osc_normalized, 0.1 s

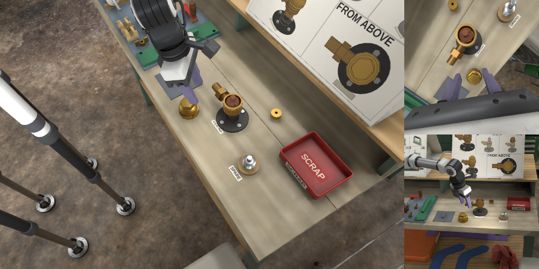R 436 -469 96, 13 -20 -97, -83 -56 0, 48. Camera 165 -810 623, 32 40 -86, 70 -71 -7

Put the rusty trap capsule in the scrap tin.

[0.021, -0.036, 0.026, -0.083, -0.063, -0.026, 0.42]
